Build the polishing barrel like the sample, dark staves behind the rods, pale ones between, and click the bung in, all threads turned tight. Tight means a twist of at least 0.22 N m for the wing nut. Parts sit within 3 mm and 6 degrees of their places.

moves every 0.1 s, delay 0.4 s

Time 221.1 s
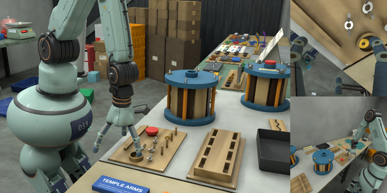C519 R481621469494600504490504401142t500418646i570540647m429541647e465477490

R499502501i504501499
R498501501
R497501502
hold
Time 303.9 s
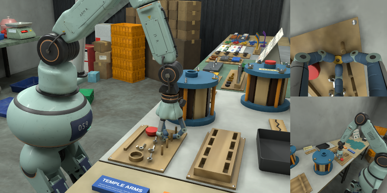C519 R523627494500600500538500407018t500482632i513508632m486509633e485487505

R504469507
R508459513
R512453522
R515452529t500506497i495496496m507494494
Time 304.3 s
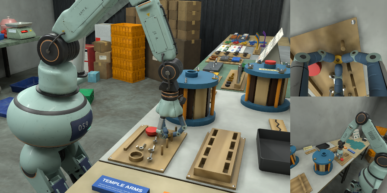C519 R523622494500600500538500407018t500482632i513508632m485508633e482483507

R516451532
R517451532
R517452532
R517452532
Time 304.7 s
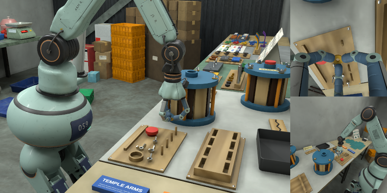C519 R527604501501600500538500407018t500482632i513508632m485508633e472474514

R516454531
R515457529
R512468523
R509479517
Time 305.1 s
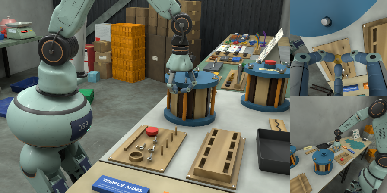C519 R533586513501600500538500407018t500482633i514507632m485508632e466469519

R507494511
R504508507
R502514503
R500513501
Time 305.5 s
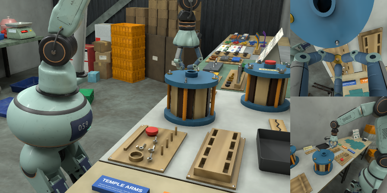C519 R540567527500600500538500407018t500482633i514507632m485508632e462466524

R499508500
hold
Ri495496497m507494495
hold
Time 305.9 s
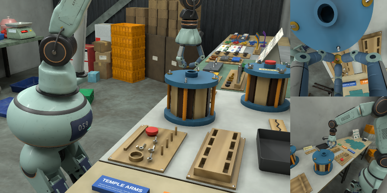C519 R541569529500600500538500407018t500482633i514507632m485508632e464468524

R501501499
R502507499504500501500
R502513498508500503500
R501516498
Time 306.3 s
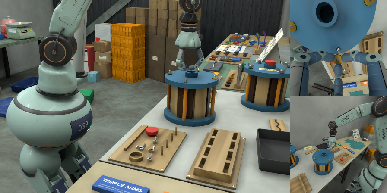C519 R541571529500600501538500407018t500482633i514507632m485508632e464468524

R501516499502500501500
R500513501
R499509501
R500508500
